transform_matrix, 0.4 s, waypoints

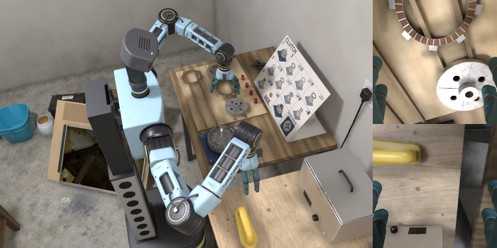R 340 -360 252, 0 0 -100, 0 100 0, 112, tips 19 -66 131, 19 66 131, -19 66 131, -19 -66 131. L 451 227 87, 0 -1 -100, 93 -37 0, 112, tips 19 66 131, 19 -66 131, -19 -66 131, -19 66 131. Base. Camera 70 -996 1335, 9 64 -76, 97 -23 -8
right matrix: -1.000 0.002 0.000 0.340 0.002 1.000 0.004 -0.360 0.000 0.004 -1.000 0.252; gripper: 0.112; thumb: 0.019 -0.066 0.131; index: 0.019 0.066 0.131; middle: -0.019 0.066 0.131; ring: -0.019 -0.066 0.131
left matrix: 0.366 0.931 -0.001 0.451 0.931 -0.366 -0.010 0.227 -0.010 0.003 -1.000 0.087; gripper: 0.112; thumb: 0.019 0.066 0.131; index: 0.019 -0.066 0.131; middle: -0.019 -0.066 0.131; ring: -0.019 0.066 0.131
base: 0.000 0.000 0.000

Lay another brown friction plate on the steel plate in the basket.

right matrix: -1.000 0.001 0.001 0.340 0.001 1.000 0.002 -0.360 -0.001 0.002 -1.000 0.251
left matrix: 0.415 0.910 0.002 0.476 0.910 -0.415 -0.003 0.297 -0.002 0.003 -1.000 0.071
base: 0.001 0.000 0.000
